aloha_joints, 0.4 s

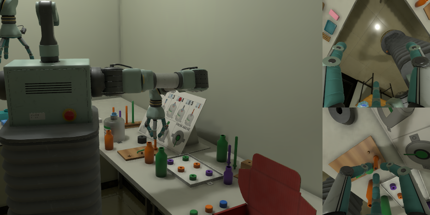R joints 78 79 -96 114 -125 89 -36, 372 -438 88, 0 0 -100, -71 -71 0, 23, tips 0 -20 146, 17 10 146, -17 10 146. L joints 129 40 -92 101 -105 135 -75, 406 199 473, 0 0 -100, 0 -100 0, 142, tips 0 82 147, 71 -41 147, -71 -41 147. Torso joints 383. Base. Camera -1294 -147 687, 95 -18 -26, -19 -98 1
[2.260, 0.701, -1.605, 1.766, -1.840, 2.358, -1.304, 1.00, 0.000, 0.082, 0.147, 0.071, -0.041, 0.147, -0.071, -0.041, 0.147, 1.365, 1.382, -1.678, 1.981, -2.186, 1.551, -0.620, 0.16, 0.000, -0.020, 0.146, 0.017, 0.010, 0.146, -0.017, 0.010, 0.146, 0.383, 0.000, 0.000, 0.000]

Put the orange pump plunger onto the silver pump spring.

[2.260, 0.701, -1.605, 1.766, -1.840, 2.358, -1.304, 1.00, 0.000, 0.082, 0.147, 0.071, -0.041, 0.147, -0.071, -0.041, 0.147, 1.331, 1.373, -1.685, 1.966, -2.189, 1.503, -0.601, 0.16, 0.000, -0.019, 0.146, 0.016, 0.010, 0.146, -0.017, 0.010, 0.146, 0.383, 0.000, 0.000, 0.000]
